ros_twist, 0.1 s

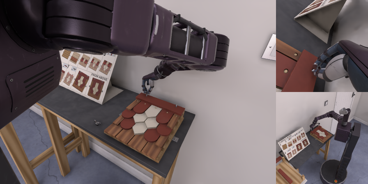R 532 -232 90, -1 1 -100, 53 85 0, 6, tips 13 28 105, 21 47 106, 5 48 105, -9 36 47, -19 35 42. Base. Camera -153 -272 475, 86 11 -50, 16 -98 6

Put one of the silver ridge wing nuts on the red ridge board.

twist: {linear: {x: -0.008, y: 0.001, z: -0.026}, angular: {x: 0.00, y: 0.00, z: 0.00}}
gripper: {position: 0.000}
thumb: {thumb_x: 0.000, thumb_y: 0.000, thumb_z: 0.000}
index: {index_x: 0.000, index_y: 0.000, index_z: 0.000}
middle: {middle_x: 0.000, middle_y: 0.000, middle_z: 0.000}
ring: {ring_x: 0.000, ring_y: 0.000, ring_z: 0.000}
little: {little_x: 0.000, little_y: 0.000, little_z: 0.000}
cmd_vel: {linear: {x: 0.000, y: 0.000}, angular: {z: 0.00}}
